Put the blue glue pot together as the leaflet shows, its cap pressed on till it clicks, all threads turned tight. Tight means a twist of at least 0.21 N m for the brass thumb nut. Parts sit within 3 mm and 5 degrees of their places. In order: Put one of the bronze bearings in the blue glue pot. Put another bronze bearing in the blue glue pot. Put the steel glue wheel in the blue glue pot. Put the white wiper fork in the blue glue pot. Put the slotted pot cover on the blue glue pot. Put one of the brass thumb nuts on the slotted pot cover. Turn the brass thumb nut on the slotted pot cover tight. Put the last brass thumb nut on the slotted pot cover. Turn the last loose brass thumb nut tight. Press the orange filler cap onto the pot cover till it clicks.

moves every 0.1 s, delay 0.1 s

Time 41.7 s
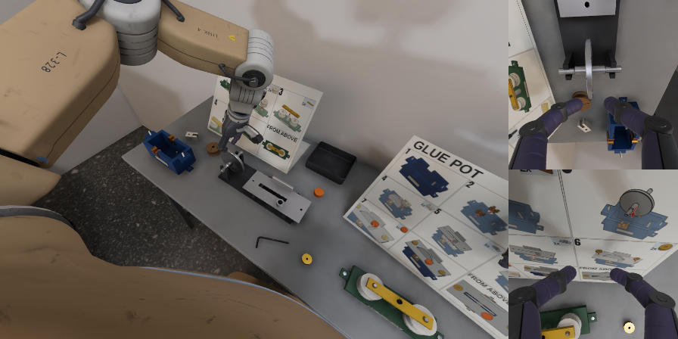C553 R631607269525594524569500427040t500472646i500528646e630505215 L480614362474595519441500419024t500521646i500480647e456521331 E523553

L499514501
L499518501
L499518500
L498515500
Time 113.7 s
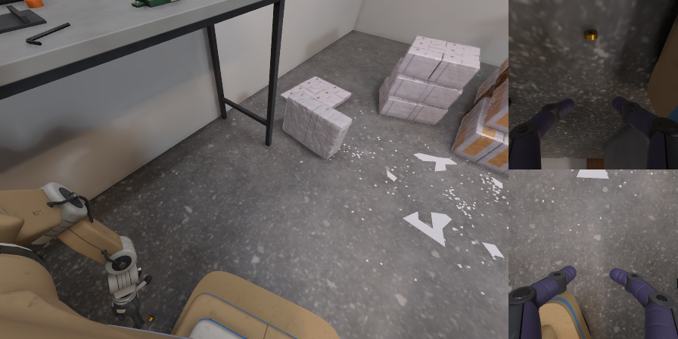C553 R623608250524594523569500427040t500472646i500528646e629507199 L397704249479587456590500457044t500530646i500470646e399590293 E523553

R500524499498500501500e503523507 L500519499e499521502
R500526498497500501500e503523509 L500519499e499521502
R499527497497500501500e503524510 L500520500e499522502
R498527497497500501500e503524510 L500520500e499522502
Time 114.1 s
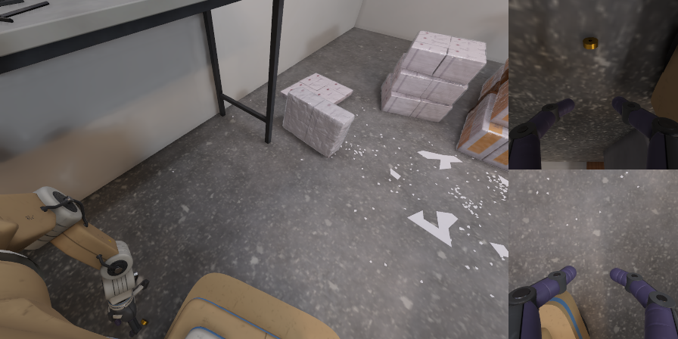C553 R622610246523595519569498427040t500472646i500528646e629507198 L396703246479587456590500457044t500530646i500470646e397589291 E523553

R498528497497500501500e504525510 L500521500e499522502
R499527497497500501500e503525509 L500520500e499522502
R499527497497500501500e503525509 L500520501e499522502
R499524497497500501500e502522507 L501518502e497519503
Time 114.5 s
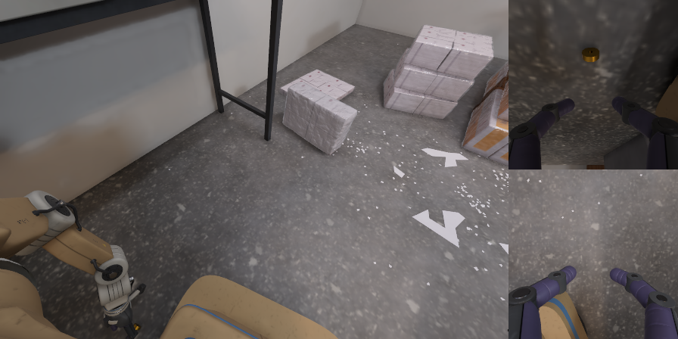C553 R620612241521597515569496427040t500472646i500528646e629508198 L394702243479587456590500457044t500530646i500470646e395589288 E523553

R499516498e501517503 L501512503e495514504
L501505502501500500500
hold
R500499499
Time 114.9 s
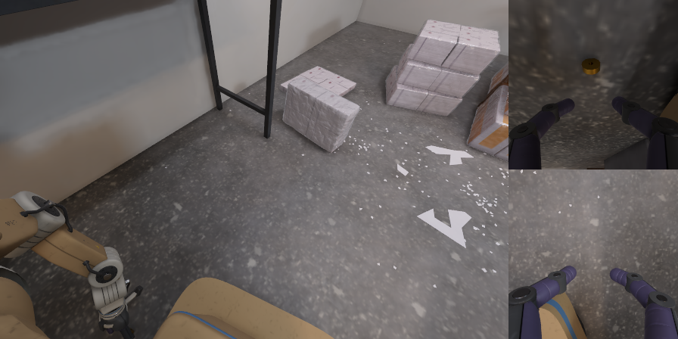C553 R619611239521597514569495427040t500472646i500528646e629507197 L394700242479588457590500457044t500530646i500470646e392587287 E523553

hold
hold
L500503501t500498500i500503500
L501508502t500497499i500505499
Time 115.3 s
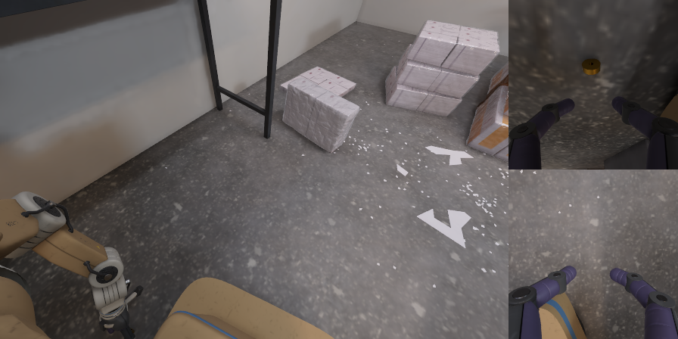C553 R619611239521597513569495427040t500472646i500528646e629507197 L394701242479588457590500457043t500530646i500470646e393588287 E523553

L502514504500501499500t500498500i500502500
L503518505t500496499i500505499
L503520505500501500500t500501501i500499501
L502518504t500500501
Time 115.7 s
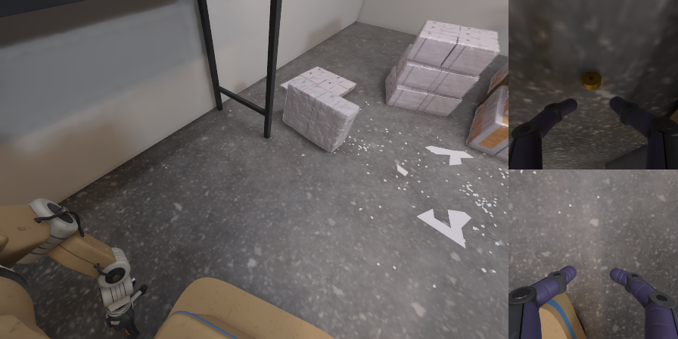C553 R619611239521597513569495427040t500472646i500528646e629507197 L395708244479588457590499456036t500527645i500474646e399593285 E523553

L501516502i500498501
L500514500
L500510500
L500506500
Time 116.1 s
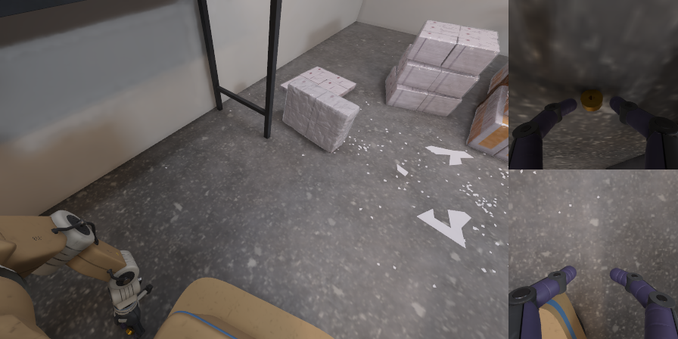C553 R619611239521597513569495427040t500472646i500528646e629507197 L395714245479588457590499456038t500528647i500473647e404598281 E523553

L500503500
hold
hold
hold
hold
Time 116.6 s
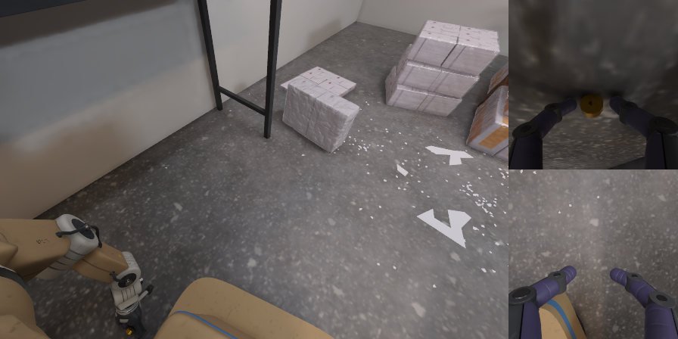C553 R619611239521597513569495427040t500472646i500528646e629507197 L395715245479588457590500455038t500528647i500473647e405599281 E523553

hold
L500500501
L500500502
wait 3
L499499499
L499498498t500494500i500506500
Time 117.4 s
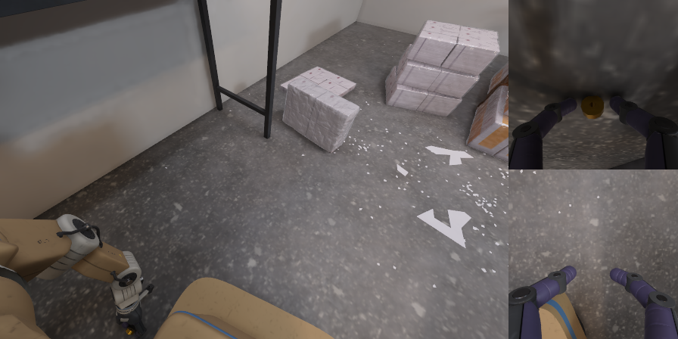C553 R619611239521597513569495427040t500472646i500528646e629507197 L395716245479588457590500455038t500528647i500473647e406599281 E523553

Li500511500
Lt500494500i500505500
Lt500494500i500506500
Lt500496499i500504499
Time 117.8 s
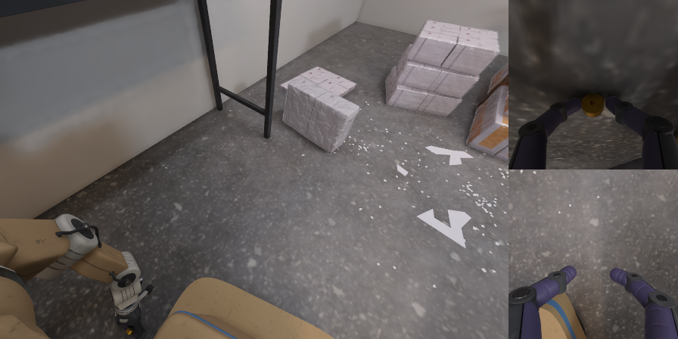C553 R619611239521597513569495427040t500472646i500528646e629507197 L395715245479588457590500455025t500522647i500480647e405598281 E523553

Lt500493497i500510496
Lt500489496i500516494
Lt500489496i500517494
hold
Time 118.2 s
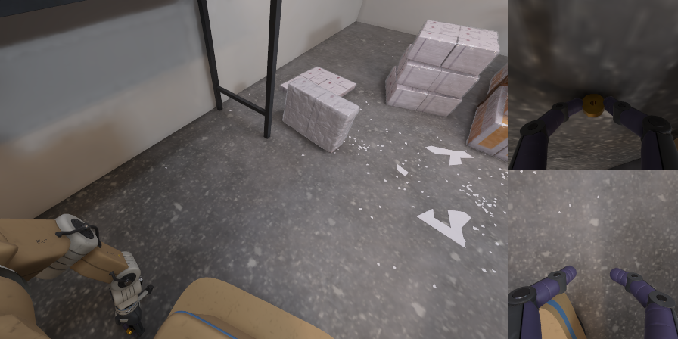C553 R619611239521597513569495427040t500472646i500528646e629507197 L395715245479588457590500455021t500519646i500482646e405598281 E523553

hold
R500497500 L500498500
R500492500e499494499 L500493502e501494501
R500484500e499487499 L501487503501500500500e502486500
R500478500501500500500e498480499 L501480502e502480500
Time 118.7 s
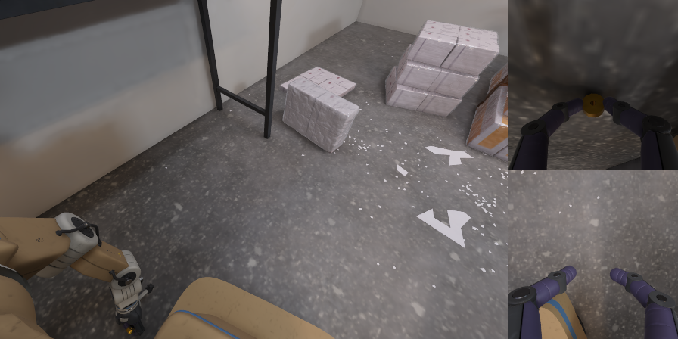C553 R619611240521597514569495427040t500472646i500528646e629507197 L396715246479588457590500456021t500519646i500482646e405598282 E523553

R500474499e497475498 L501475501e499476502
R500472499e496474498 L500473501500500499500e497474503
R500475499e497477500 L500476500e499477500
R499478499e498478501 L500478499e502479498
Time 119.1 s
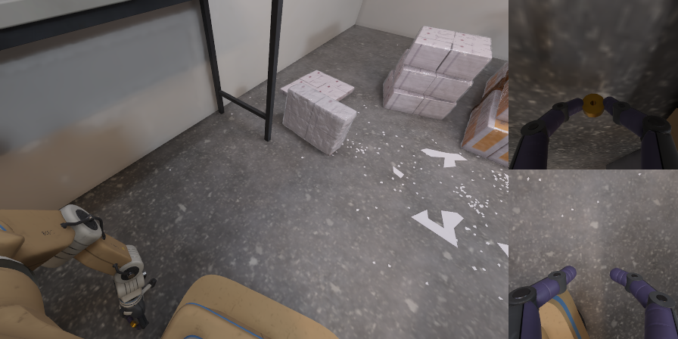C553 R621609243521597514569496427040t500472646i500528646e629506199 L397714250480588458590499455021t500519646i500482646e406597286 E523553

R499479499e498479502 L500478500e503480497
R500476500e497476501 L500476500e501477498
R500477500e497476501 L500477499e502478498
R499477499e497477502 L499478499e503479498
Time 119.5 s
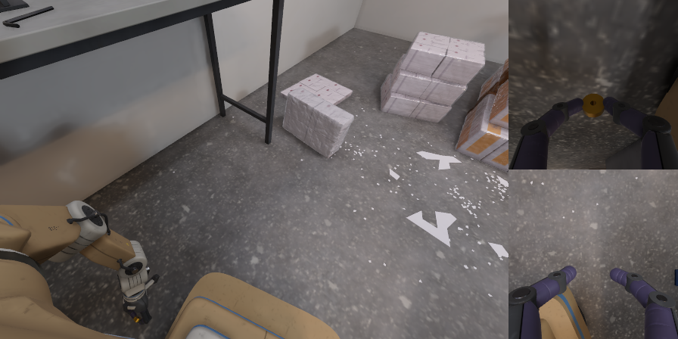C553 R622610247521597514569496427040t500472646i500528646e629506202 L399715254480588458590499455021t500519646i500482646e408597288 E523553

R499479499e498478502 L500479499e503480497
R500479499e498478502 L499478499e502480497
R500478499e498477502 L499477499e502479497
R500477499e497477502 L499477498e503479497
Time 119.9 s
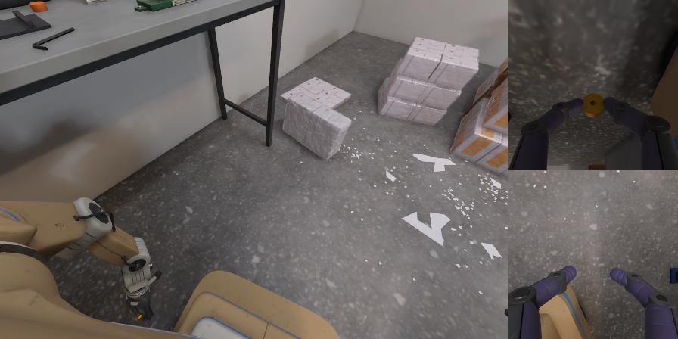C553 R623611250521597514569496427040t500472646i500528646e629506206 L400715256480588458590499455021t500519646i500482646e410598290 E523553

R500479500e498477504 L500479498500500501500e506480495
R499486499499500500500e499482507 L499485498e510486491
R499492499e500490506 L499491498499500500500e508492493
Re500496502 Le503497498
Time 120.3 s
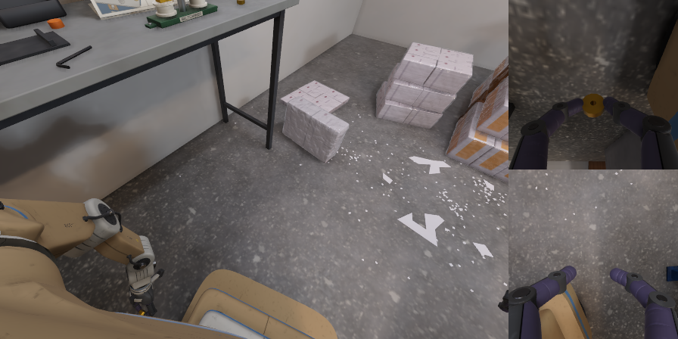C553 R624614252521597513569495427040t500472646i500528646e630507210 L401718258479588457590500456021t500519646i500482646e414600290 E523553

hold
hold
hold
hold
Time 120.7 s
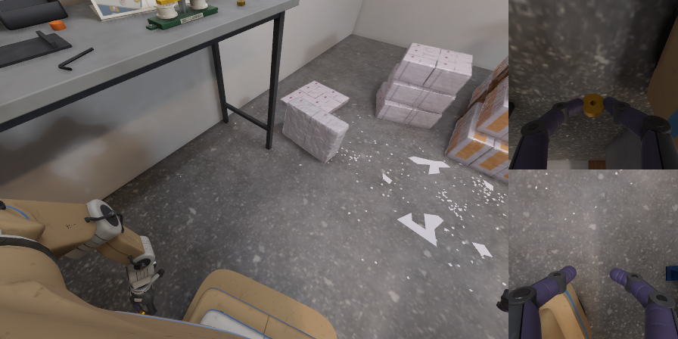C553 R624613252521597513569495427040t500472646i500528646e629507210 L400717258479588457590499455021t500519646i500482646e413600290 E523553

L500498500
R500495499e499496501 L500496500e501497500
R500491500e499492500 L500492501e501493500
R500487500e499488500 L501489501e502489499
R499485499e498485501 L501485500e502486498
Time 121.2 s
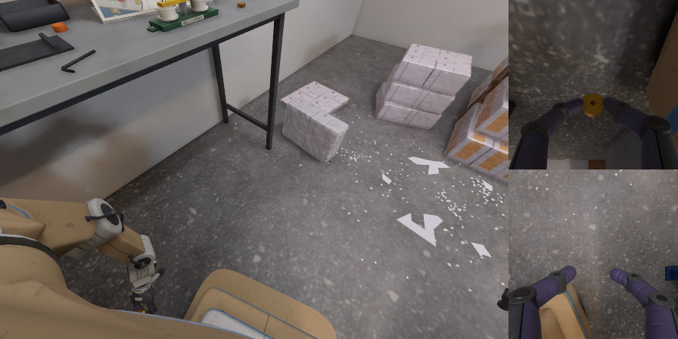C553 R624613253521597513569495427040t500472646i500528646e629506210 L401717259479588457590499455021t500519646i500482646e414600291 E523553

R499482499e498481501 L500482500e502482498
R500479499e498479500 L500479500e501480498
R500476499e497477499 L500476500e499477500
R499473500501500500500e496475498 L500474500e497475503
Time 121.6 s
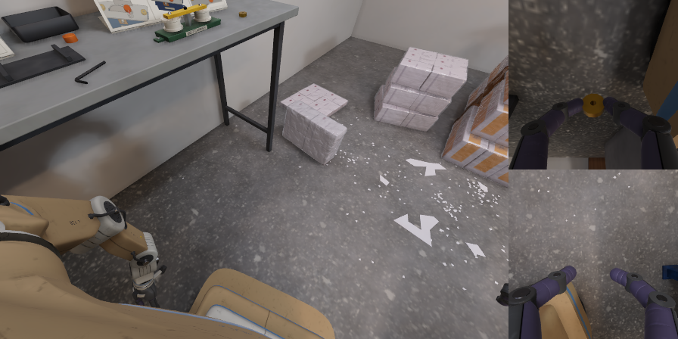C553 R625613255521597513569495427040t500472646i500528646e629506212 L402717261479588457590499455021t500519646i500482646e415599292 E523553

R499475500e497476499 L500476500e498476502
R500476500e497478500 L500477500e500478500
R500478499e498479501 L500478500e501479498
R499479499e498479501 L500479500e502479498
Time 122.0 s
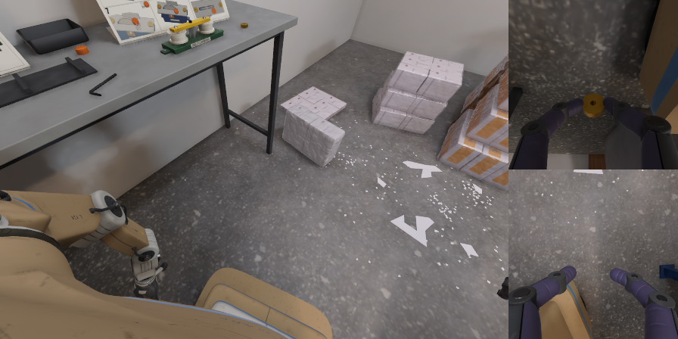C553 R626612257521597514569496427040t500472646i500528646e629504213 L403716264479588457590499455021t500519646i500482646e415598295 E523553

R499478499e498479501 L500479500e501479498
R500479499e498480501 L500480500e502480498
R500478499e498479501 L499478500501500500500e501479499
R500477499e498478501 L500477499e501477499
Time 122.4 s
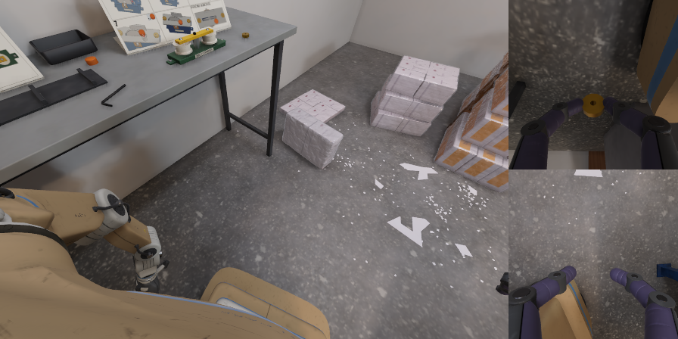C553 R627612259521597514569496427040t500472646i500528646e629504215 L404716265479588457590500455021t500519646i500482646e416598296 E523553

R499478500e498478502 L500478499e502479497
R499477500e498478502 L500478500e502479498
R500477499e498478501 L500478500e501479498
R500478499e499479501 L500478499e501480498
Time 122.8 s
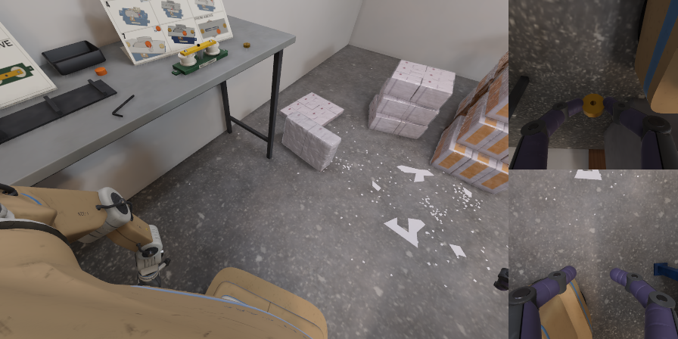C553 R628612261521597514569496427040t500472646i500528646e629504217 L404716267479588458590500455021t500519646i500482646e417598297 E523553

R499479499e499480502 L500479499e502480497
R499477500e498478501 L500477500e501478499
R500477500e498478501 L500477500e501479499
R500477499e498478501 L499477500e502479498
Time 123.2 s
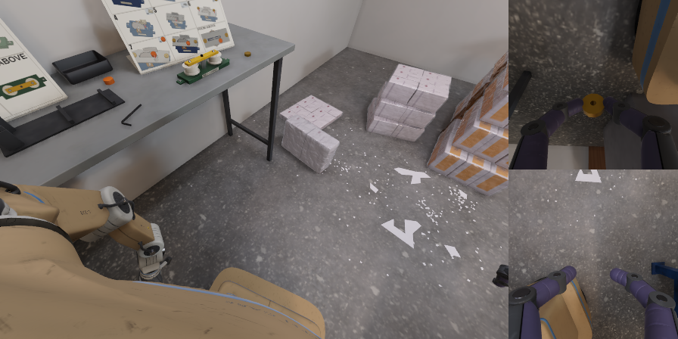C553 R628612263521597514569496427040t500472646i500528646e629504218 L405716269479588458590500455021t500519646i500482646e418598298 E523553

R499477498e499478501 L499477499e502479498
R499477499e499478502 L500477499e502479498
R499477500e498478502 L500477499e501478499
R500477500e498477502 L500477499e502479499
